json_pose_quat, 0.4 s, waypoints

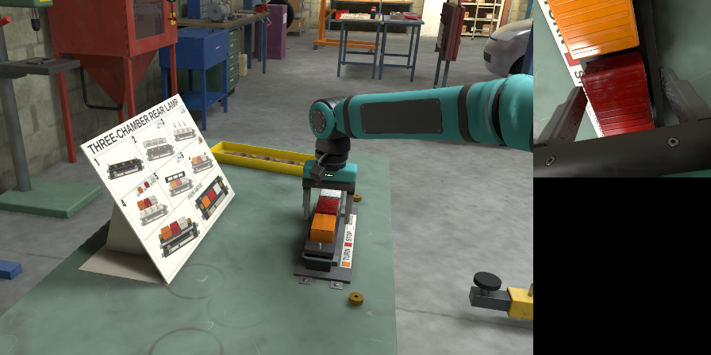R 288 -516 59, -1 0 -100, 92 -39 -1, 78. Camera 604 386 546, -18 -90 -39, -98 18 3
{"arm": {"position": [0.288, -0.516, 0.059], "rotation": [0.003, -0.833, -0.554, 0.001], "gripper": 0.078}}

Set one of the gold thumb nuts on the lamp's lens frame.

{"arm": {"position": [0.287, -0.517, 0.099], "rotation": [0.002, -0.833, -0.554, 0.000]}}
